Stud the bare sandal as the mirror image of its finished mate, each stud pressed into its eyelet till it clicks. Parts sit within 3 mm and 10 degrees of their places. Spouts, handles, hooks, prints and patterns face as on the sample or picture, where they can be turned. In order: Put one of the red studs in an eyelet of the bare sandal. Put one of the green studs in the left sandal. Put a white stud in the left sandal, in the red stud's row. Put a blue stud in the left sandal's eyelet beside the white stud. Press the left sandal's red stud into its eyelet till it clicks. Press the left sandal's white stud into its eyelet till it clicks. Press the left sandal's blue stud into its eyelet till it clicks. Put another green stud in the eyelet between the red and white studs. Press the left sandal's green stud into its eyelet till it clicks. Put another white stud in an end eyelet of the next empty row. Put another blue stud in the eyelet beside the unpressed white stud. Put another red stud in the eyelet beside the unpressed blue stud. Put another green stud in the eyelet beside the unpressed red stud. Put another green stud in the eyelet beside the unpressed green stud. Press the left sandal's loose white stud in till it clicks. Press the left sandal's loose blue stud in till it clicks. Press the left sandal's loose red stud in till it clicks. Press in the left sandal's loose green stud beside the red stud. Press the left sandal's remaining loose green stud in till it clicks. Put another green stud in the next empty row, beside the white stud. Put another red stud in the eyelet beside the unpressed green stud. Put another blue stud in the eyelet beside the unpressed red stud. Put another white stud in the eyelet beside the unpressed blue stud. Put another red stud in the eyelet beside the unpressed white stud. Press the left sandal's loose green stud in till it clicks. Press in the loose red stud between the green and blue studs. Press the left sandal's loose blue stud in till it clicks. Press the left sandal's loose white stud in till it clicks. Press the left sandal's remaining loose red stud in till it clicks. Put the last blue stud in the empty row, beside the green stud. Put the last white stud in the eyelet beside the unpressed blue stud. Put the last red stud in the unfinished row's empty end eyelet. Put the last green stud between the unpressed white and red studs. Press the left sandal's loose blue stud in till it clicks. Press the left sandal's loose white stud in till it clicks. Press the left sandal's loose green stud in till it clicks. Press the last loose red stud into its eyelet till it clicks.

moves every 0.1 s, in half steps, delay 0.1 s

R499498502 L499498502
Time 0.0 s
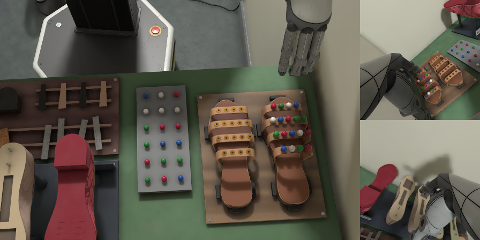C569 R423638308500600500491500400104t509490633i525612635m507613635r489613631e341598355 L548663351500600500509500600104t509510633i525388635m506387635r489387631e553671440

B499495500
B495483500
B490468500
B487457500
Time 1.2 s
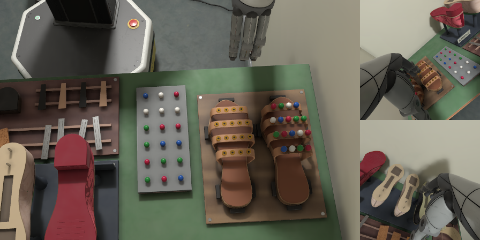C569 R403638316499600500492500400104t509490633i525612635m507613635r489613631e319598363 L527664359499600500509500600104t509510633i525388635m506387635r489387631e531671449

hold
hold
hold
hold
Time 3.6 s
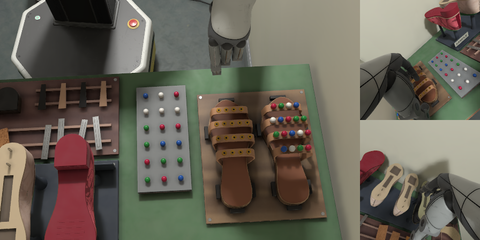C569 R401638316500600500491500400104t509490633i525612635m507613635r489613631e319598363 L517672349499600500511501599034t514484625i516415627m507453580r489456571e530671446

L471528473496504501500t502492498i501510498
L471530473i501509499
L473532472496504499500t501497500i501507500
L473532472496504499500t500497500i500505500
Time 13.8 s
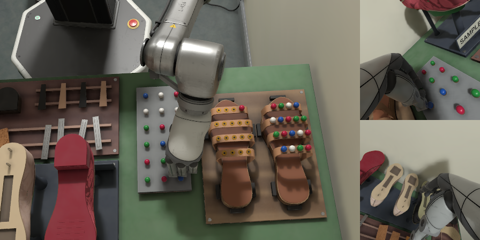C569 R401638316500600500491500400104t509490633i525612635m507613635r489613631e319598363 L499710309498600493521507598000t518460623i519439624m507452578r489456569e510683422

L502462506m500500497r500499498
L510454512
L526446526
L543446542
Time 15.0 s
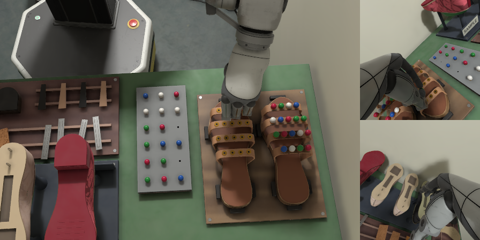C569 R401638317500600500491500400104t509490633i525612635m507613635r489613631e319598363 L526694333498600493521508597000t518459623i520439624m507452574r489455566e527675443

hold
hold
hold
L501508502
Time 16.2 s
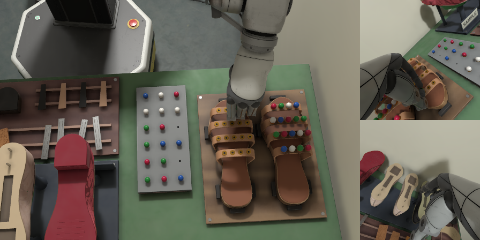C569 R401638317500600500491500400104t509490633i525612635m507613635r489613631e319598363 L528699334499600493521508598000t518460623i520439624m507452574r489455566e526675444

L499500502
L499498502
L499496502
hold
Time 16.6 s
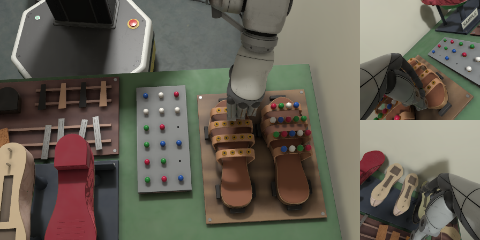C569 R401638316500600500491500400104t509490633i525612635m507613635r489613631e319598363 L528699334498600493521507598000t518460623i520439624m507452574r489455566e526675444

L497494503
L497492503
L499490502
hold
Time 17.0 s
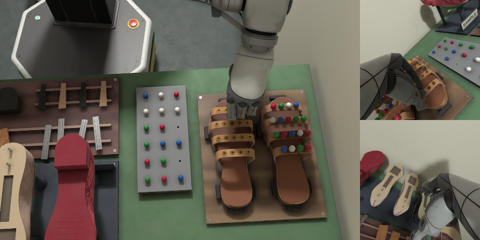C569 R401638316500600500491500400104t509490633i525612635m507613635r489613631e319598363 L528698334499600493521507598000t518460623i520439624m507452574r489455566e526675445

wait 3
L501500502
L501502502
L499504502
L499504502
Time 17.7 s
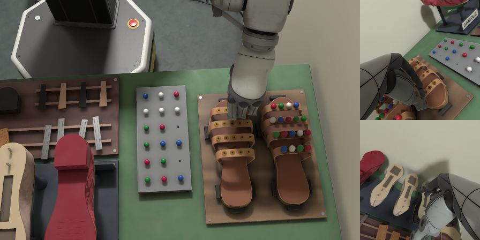C569 R401638316500600500491500400104t509490633i525612635m507613635r489613631e319598363 L528698334498600493521507598000t518460623i520439624m507452574r489455566e526675444

L499504502
hold
hold
L499498502
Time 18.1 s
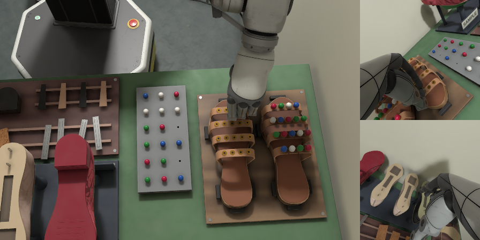C569 R401638317500600500491500400104t509490633i525612635m507613635r489613631e319598363 L528699334499600493521508598000t518460623i520439624m507452574r489455566e526675445

hold
hold
hold
hold
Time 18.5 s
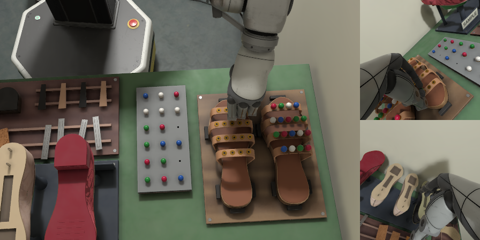C569 R401638316500600500491500400104t509490633i525612635m507613635r489613631e319598363 L528699334498600493521507598000t518460623i520439624m507452574r489455566e526675445

hold
hold
hold
Lt501497499i500502499
L498500501t500499500i500501500
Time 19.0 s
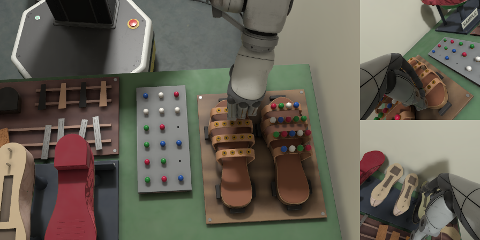C569 R401638316500600500491500400104t509490633i525612635m507613635r489613631e319598363 L528699334498600493521507598000t518460623i520439624m507452574r489455566e526675445

L498502501t500501500i500499500
hold
L499502502t500501500i500498500
L499502502t500502500
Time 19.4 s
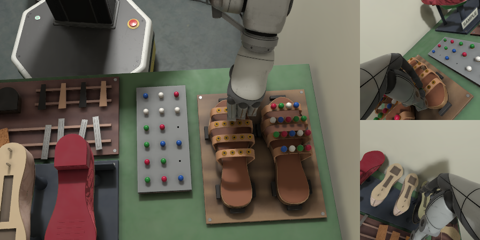C569 R401638317500600500491500400104t509490633i525612635m507613635r489613631e319598363 L528699334498600493521507598000t518460623i520439624m507452574r489455566e526675445

L499500502t500503500i500497500
L499492502t499506500i499494500m500500501r500500501
L493484504i498493500m500500503r500501503
L478484504i499495500m500500505r500501504
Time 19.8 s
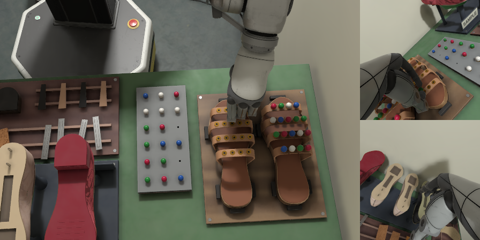C569 R401638316500600500491500400104t509490633i525612635m507613635r489613631e319598363 L528698334498600493521507598005t517464623i519434624m507452574r489455567e526675445

L458490506i500499500
L438500508i500501500m499500503r500500502
L422510510i500502500
L412520511m500500501r500500501
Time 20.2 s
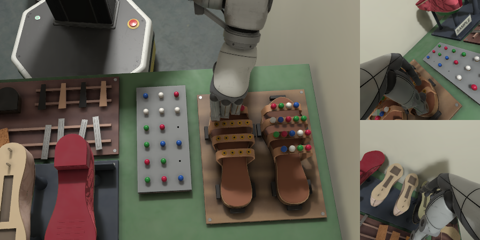C569 R401638316500600500491500400104t509490633i525612635m507613635r489613631e319598363 L518698335499600493521507598008t517467623i518431624m507453579r489456570e524677445

L410524512
L427524508m500500501
L450522506e465526500
L473514506
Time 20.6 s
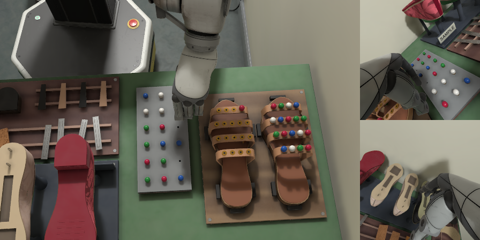C569 R401638316500600500491500400104t509490633i525612635m507613635r489613631e319598363 L501703337499600493521507598008t517467623i518432624m507453580r489456571e516684446

L488506503
hold
hold
L499500502
L493512504
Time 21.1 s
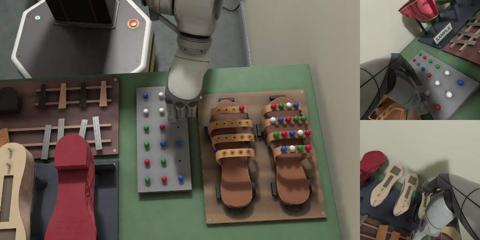C569 R401638316500600500491500400104t509490633i525612635m507613635r489613631e319598363 L499705337499600493521507598008t517467623i518432624m507453580r489456571e513686447

L488524503t501497500i500502500
L492524502t501494500i500506500
L497516503
Lt501494500i501506500
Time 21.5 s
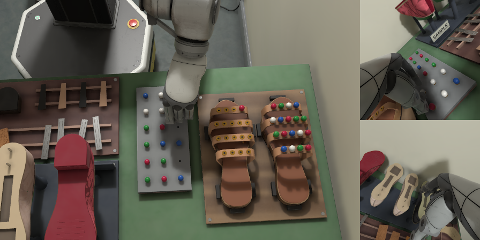C569 R401638316500600500491500400104t509490633i525612635m507613635r489613631e319598363 L498709337499600493521507598005t517464623i518434624m507453580r489456571e511687448

L499502502t501494499i501506499
Lt500499499i501506499
Lt500498499i500501499
Lt501495498i501504498m500500499r500500499
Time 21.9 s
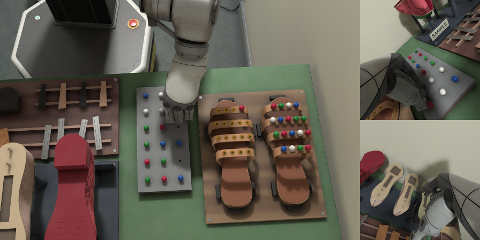C569 R401638317500600500491500400104t509490633i525612635m507613635r489613631e319598363 L498710337499600493521507598000t518460623i519439624m507453580r489456571e511688448

L499498502t501492498i501505498m500500496r500500497
L499496502t501494498i501504498
L499488502i500504498r500500497
L501478502m500500497r500500497
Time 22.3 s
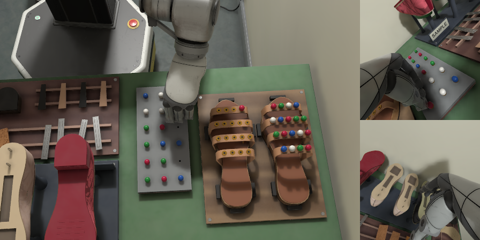C569 R401638316500600500491500400104t509490633i525612635m507613635r489613631e319598363 L498710337498600493521507598000t518460623i520439624m507453577r489456569e511688448

L508468500m500500497r500500497
L522462498t500496499i500504498m500500497r500499498
L543460496
L560458493
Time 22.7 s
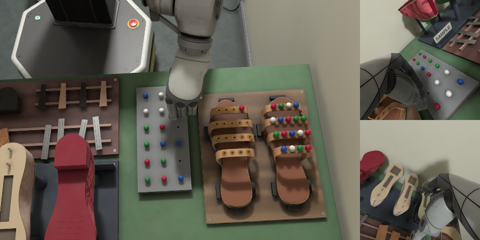C569 R401638316500600500491500400104t509490633i525612635m507613635r489613631e319598363 L500705337499600493521507598000t518460623i519439624m507453574r489456565e514685447

L574458491
L580460489
L570472490
L552486493e516484489
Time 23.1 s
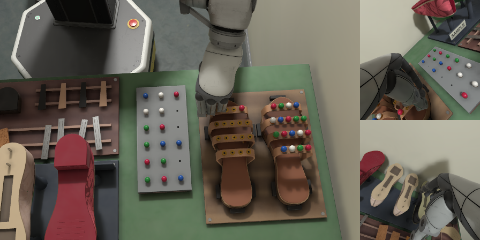C569 R401638316500600500491500400104t509490633i525612635m507613635r489613631e319598363 L515696335498600493521507598000t518460623i519439624m507453573r489455565e523678444

L530494497
L511498501
hold
hold
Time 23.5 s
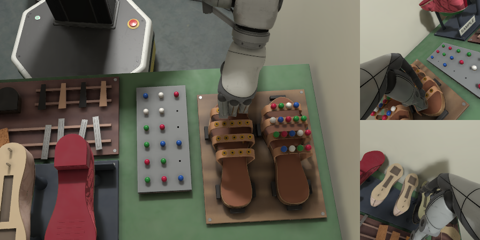C569 R401638316500600500491500400104t509490633i525612635m507613635r489613631e319598363 L523695333498600493521507598000t518460623i519439624m507453573r489455565e526675443

L499498502
hold
L499500502
L499508502
L499516504
L499516504
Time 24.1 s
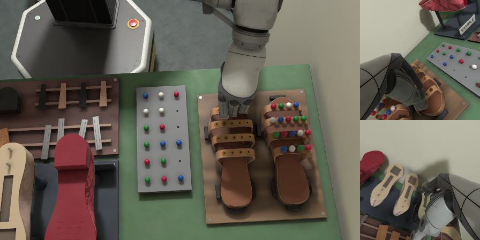C569 R401638316500600500491500400104t509490633i525612635m507613635r489613631e319598363 L523696334498600493521507598000t518460623i519439624m507453573r489455565e526676444

L499510502
L498506501
L498504501
hold
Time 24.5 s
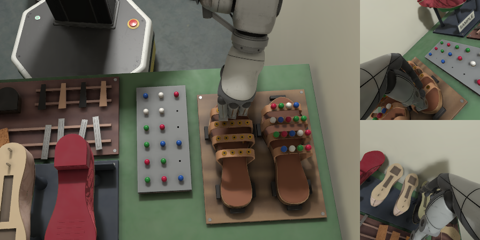C569 R401638316500600500491500400104t509490633i525612635m507613635r489613631e319598363 L523699334498600493521507598000t518460623i519439624m507453573r489455565e525677445

hold
Li500502499m500500501
Lt500499500i500501500m500500501
L499500502t500501500i500499500m500500499
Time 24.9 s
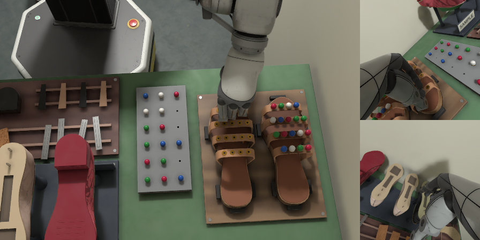C569 R401638316500600500491500400104t509490633i525612635m507613635r489613631e319598363 L523700334498600493521507598000t518460623i519439624m507453573r489455565e525677445

Lm500500499
Lt500502500i500499500
Li500498500
L499496502t500502500
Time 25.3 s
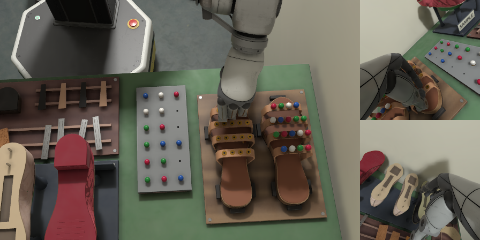C569 R401638316500600500491500400104t509490633i525612635m507613635r489613631e319598363 L523700334498600493521507598000t518461623i519438624m507453572r489455565e524677445

L499490502t499505500i499495500m500500501
L496482501i499495500m500500502r500501503
L486476494m500500506r500501505
L473478485t500501499r500501505
